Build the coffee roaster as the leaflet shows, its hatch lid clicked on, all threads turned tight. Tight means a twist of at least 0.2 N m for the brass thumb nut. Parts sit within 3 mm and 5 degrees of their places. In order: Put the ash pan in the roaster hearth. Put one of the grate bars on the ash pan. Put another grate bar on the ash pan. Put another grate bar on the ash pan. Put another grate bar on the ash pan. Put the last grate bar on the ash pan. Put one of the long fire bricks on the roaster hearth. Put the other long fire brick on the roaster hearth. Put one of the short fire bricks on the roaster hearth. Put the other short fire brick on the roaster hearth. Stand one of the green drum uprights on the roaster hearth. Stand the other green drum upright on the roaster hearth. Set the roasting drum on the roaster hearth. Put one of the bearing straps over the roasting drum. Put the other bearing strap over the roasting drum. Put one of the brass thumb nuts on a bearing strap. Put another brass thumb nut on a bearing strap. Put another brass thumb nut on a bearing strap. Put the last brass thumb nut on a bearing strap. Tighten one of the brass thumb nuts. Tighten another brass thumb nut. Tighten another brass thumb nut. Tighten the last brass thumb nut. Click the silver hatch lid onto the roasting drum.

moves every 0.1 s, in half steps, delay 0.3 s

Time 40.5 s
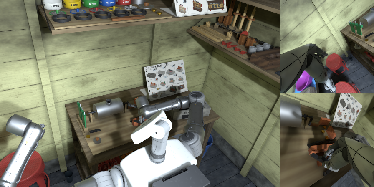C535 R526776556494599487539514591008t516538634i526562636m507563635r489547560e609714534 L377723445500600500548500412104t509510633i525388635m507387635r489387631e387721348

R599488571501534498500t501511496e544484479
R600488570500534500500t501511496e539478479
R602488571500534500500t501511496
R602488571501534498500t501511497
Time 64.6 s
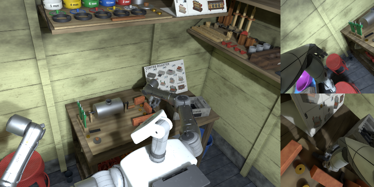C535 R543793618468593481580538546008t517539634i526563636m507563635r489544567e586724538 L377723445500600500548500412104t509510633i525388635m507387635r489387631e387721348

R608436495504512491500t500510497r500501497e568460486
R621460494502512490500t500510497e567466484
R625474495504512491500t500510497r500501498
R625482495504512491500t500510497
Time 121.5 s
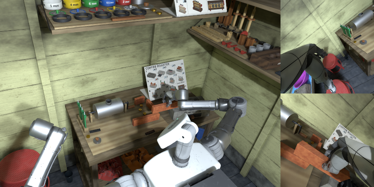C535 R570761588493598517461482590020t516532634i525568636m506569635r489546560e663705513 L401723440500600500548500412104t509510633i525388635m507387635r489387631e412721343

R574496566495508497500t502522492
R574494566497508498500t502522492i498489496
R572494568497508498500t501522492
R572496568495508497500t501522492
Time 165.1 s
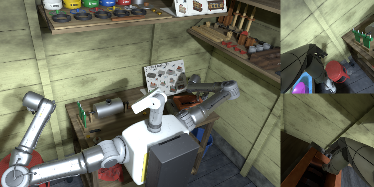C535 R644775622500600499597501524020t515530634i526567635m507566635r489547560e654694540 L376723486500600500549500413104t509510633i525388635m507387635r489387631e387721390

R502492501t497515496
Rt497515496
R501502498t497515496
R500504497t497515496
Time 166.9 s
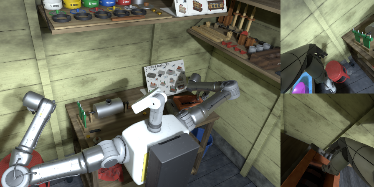C535 R644771623500600499597500524025t515528634i526569635m507568636r489547560e655693539 L376723487500600500549500413104t509510633i525388635m507387635r489387631e387721390

Rt500501500r500499506
Ri499500500r500499505
Rr500499504
Rt499497501i500505501m499502500r500499503
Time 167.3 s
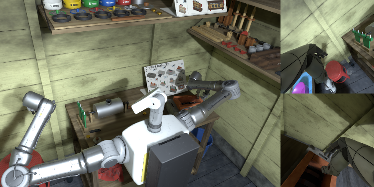C535 R644769623500600499597501524036t514524634i526576635m507576636r489545566e655692538 L376723487500600500549500413104t509510633i525388635m507387635r489387631e387721390

Rt498486502i500517503m500511501r500497514
Rt496474501i500525502m500523502r499511542
Rt496472499i499529498m500525501r498541557
Rt497478497i499520496m499526498r499567545
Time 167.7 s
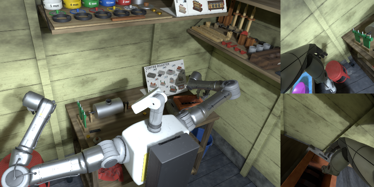C535 R644768623500600499597501524039t514523635i526579636m507577636r489543572e655692538 L376723486500600500549500413104t509510633i525388635m507387635r489387631e387721390

Ri499511497r501559519
Rr501529503
Rr501512498
R497496498500498500500t500503501i500495501m500498500r500500499
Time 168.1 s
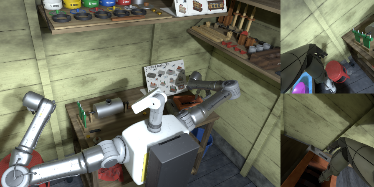C535 R644769623500600499597501524096t509495634i525609636m507604637r488578630e655692538 L376723486500600500549500413104t509510633i525388635m507387635r489387631e387721390

R477484491500490500500t501507501i500492501m500494501r500496499
R454472482500480500500t502510500i500489500m500490500r500491500
R421470474500466500500t502511500i500490500m500489500r500490500
R395478468500456500500t502509500i500490500m500489500r500489500
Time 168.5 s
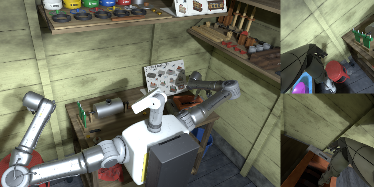C535 R643768623500600498597501526103t509491634i525610635m506612635r489610632e655691538 L376723487500600500549500413104t509510633i525388635m507387635r489387631e387721390

R384484468500450500500t501509500i500490500m500489500r500489500
R380486470500450500500t502510500i500489500m500489500r500489500
R380488472499450502500t502510500i500489500m500489500r500489500
R379490474499450502500t502510500i500489500m500489500r500489500
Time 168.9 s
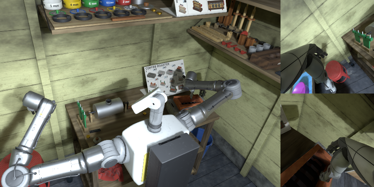C535 R628763618501600499588500547080t511503634i524598635m506600635r489599631e655689536 L376723486500600500549500413104t509510633i525388635m507387635r489387631e387721390

R378490476499450502500t502510500i500489500m500489500r500489500e482512533
R378488479500450503500t502509500i500489500m500489500r500489500
R378486479500450503500t501509500i500495500m500493500r500495500
R377488477499450502500t501508500i500495500m500495500r500495500
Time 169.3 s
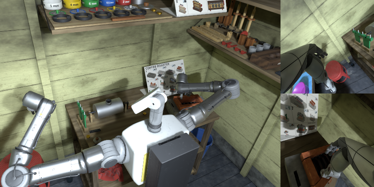C535 R598760612502600500561499579051t513516634i524583636m506585635r489583632e653691541 L376723486500600500549500413104t509510633i525388635m507387635r489387631e387721390

R377488477499450502500t500503500m500496500r500498500
R378488476499450502500t500503500
R380490472499450502500t500503499i500497499e451522553
R381488471499448502500t500501500i501500500e447518551
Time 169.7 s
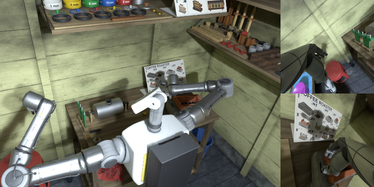C535 R575758608502600500532499595033t514526634i524575636m506576635r489575632e648695548 L376723486500600500549500413104t509510633i525388635m507387635r489387631e387721390

R382488469499448502500e443518550
R382488466500450503500e438520550
R383488462500450503500e435518547
R384488460499448502500
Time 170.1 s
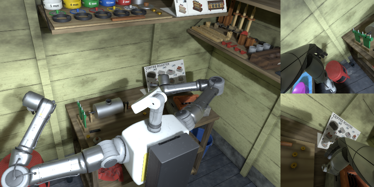C535 R545755602502600500489500599027t515529634i525572635m506573635r489573632e634701563 L375723486500600500549500413104t509510633i525388635m507387635r489387631e387721389

R386488457499448502500t500501500i499500500
R388488454499450502500
R389488449498450503500
R390488448498448503500e413508530
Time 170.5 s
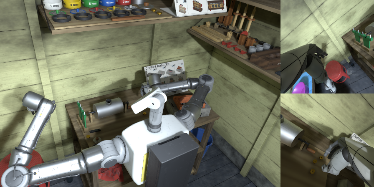C535 R522753595502600501457500590028t515528634i525573635m506573635r489573632e623703571 L375723486500600500549500413104t509510633i525388635m507387635r489387631e387721389

R391488446499448502500e413504527
R391486443500448503500e406504522
R392488442500448503500e403504517
R394488443499450502500e403502513
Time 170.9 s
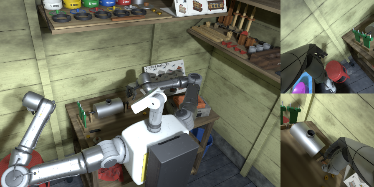C535 R494751583502600501423501563028t515529634i524573635m506573635r489573632e600706580 L375723486500600500549500413104t509510633i525388635m507387635r489387631e387721389

R394488443499450502500e398500507
R394488443499450502500e397500501
R392488442498448503500e388496493
R392488444498448503500e390498487
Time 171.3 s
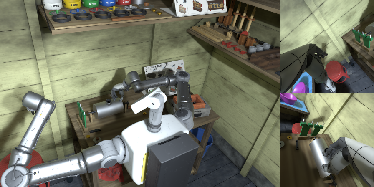C535 R473749572501600501406501534028t515529634i524573635m506573635r489573632e584705582 L375724486500600500549500413104t509510633i525388635m507387635r489387631e387721389

R390488448499450502500e381504478
R391486451499450502500e378504469
R396490454499452502500
R405496461499456502500
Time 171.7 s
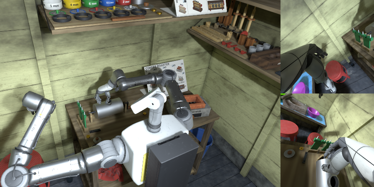C535 R446746558501600501400501491028t515529634i524573635m506573635r489573632e554704580 L375723486500600500549500413104t509510633i525388635m507387635r489387631e387721389

R427506471499468502500
R453516480500480503500
R480512491500490503500
hold
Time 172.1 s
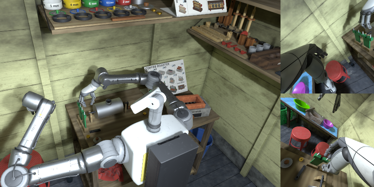C535 R424745549501600500410501457028t515529634i524573635m506573635r489573632e530706571 L375724486500600500549500413104t509510633i525388635m507387635r489387631e387721389

hold
hold
hold
hold
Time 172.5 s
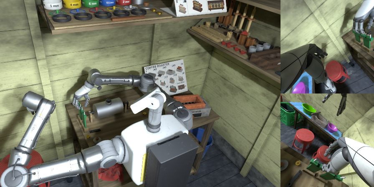C535 R419747547501600500413501451028t515529634i524573635m506573635r489573632e527707569 L375723486500600500549500413104t509510633i525388635m507387635r489387631e387721390

R504498501
R506498502
hold
hold
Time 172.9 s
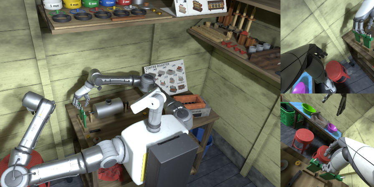C535 R419747547500600500413500451028t515529634i524573635m506573635r489573632e527707569 L375724486500600500549500413104t509510633i525388635m507387635r489387631e387721389

hold
R504514498
R504530498
R504538498
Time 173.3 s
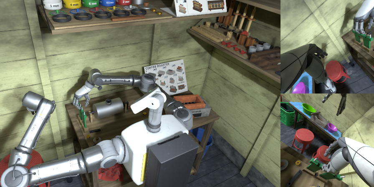C535 R420747547500600500413500451028t515529634i524573635m506573635r489573632e527707569 L375723486500600500549500413104t509510633i525388635m507387635r489387631e387721389

R503540500
R503546500e500524500
R504548498
R504548498
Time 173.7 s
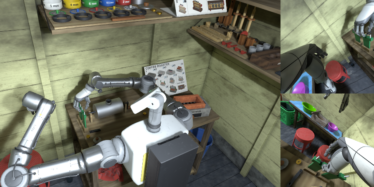C535 R420755547500600500413500451028t515529634i524573635m506573635r489573632e528712570 L375724486500600500549500413104t509510633i525388635m507387635r489387631e387721389

R504544498
R503532500
R503522500
R504510498
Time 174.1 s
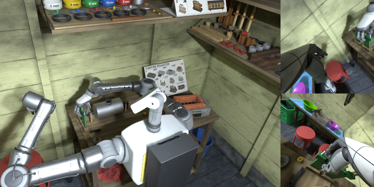C535 R420765547501600500413500451028t515529634i524573635m506573635r489573632e528717570 L375724486500600500549500413104t509510633i525388635m507387635r489387631e387721389

hold
R503498500
hold
Rt500501500i500498500m500498500r500498500
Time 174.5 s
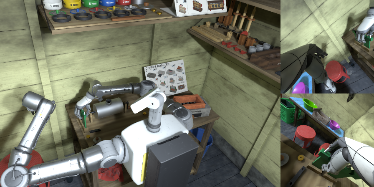C535 R420769547500600500413500451028t515529634i524573635m506573635r489573632e528720570 L375723486500600500549500413104t509510633i525388635m507387635r489387631e387721389

Rt501504500i500495500m500495500r500494500
hold
Rt501504500i500495500m500495500r500494500
Rt501503500i500495500m500495500r500494500
Rt500503500i500495500m500495500r500494500
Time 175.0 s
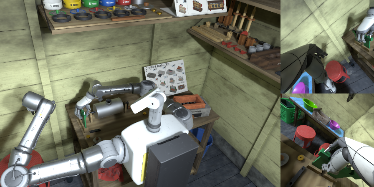C535 R420769547500600500413500451022t515531634i524570636m506570635r489570632e528720570 L375724486500600500549500413104t509510633i525388635m507387635r489387631e387721389

Rt501503500i500495500m500495500r500494500
Rt501504500i500494500m500495500r500494500
Ri500494500m500495500r500494500
Rt501504501i500494500m500494500
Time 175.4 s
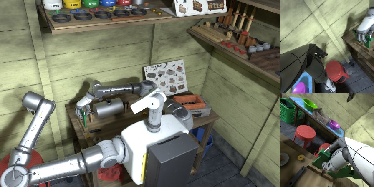C535 R420769547500600500413500451013t516535634i524564636m506564636r489563632e528720570 L375723486500600500549500413104t509510633i525388635m507387635r489387631e387721389

Rt500501500i500498499m500499499r500496499
Rt501508498i499496498m500499499
Rt502517494i499493497m500498498
Rt502521492i498490496m500495498r500497499
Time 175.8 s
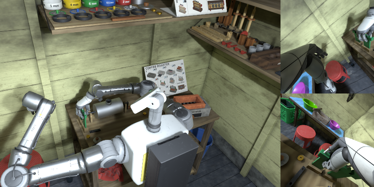C535 R420769547500600500413500451006t516536635i525558636m506558636r489557632e528720570 L375723486500600500549500413104t509510633i525388635m507387635r489387631e387721389

R504494498t502519492
R504472498t502520493i498487495m500493497
R503444500t502519493i498487495
R506416499t502519493e496452499
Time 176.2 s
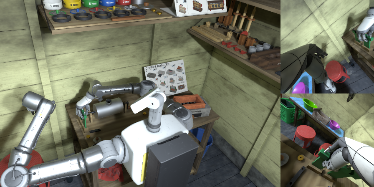C535 R420769547500600500413500451003t517539634i525558636m506559635r489556632e528720570 L375724486500600500549500413104t509510633i525388635m507387635r489387631e387721389

R512396501499504502500t502520492e506440502
R529392508500512500500t502520492r500497499
R550402515500520500500t502520492
R572418523500528500500t502520493
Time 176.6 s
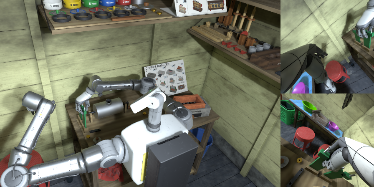C535 R420757547500600500412500452003t517539634i525558636m507558635r489555632e528714570 L375723486500600500549500413104t509510633i525388635m507387635r489387631e387721389

R588436527500534500500t502520493
R597452529500538500500t502520493
R600464531500542500500t502520493
R602474532498542499500t502520492m499494497e601474519
